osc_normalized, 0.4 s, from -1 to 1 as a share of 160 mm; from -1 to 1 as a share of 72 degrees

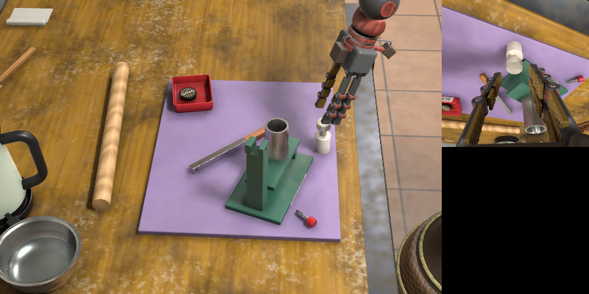R 548 256 143, 31 15 -94, -44 90 0, 48. Camera 576 1534 1224, 12 -72 -69, -99 -14 -3

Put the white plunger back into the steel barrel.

[0.003, -0.003, -0.110, 0.000, 0.000, 0.000, 0.27]
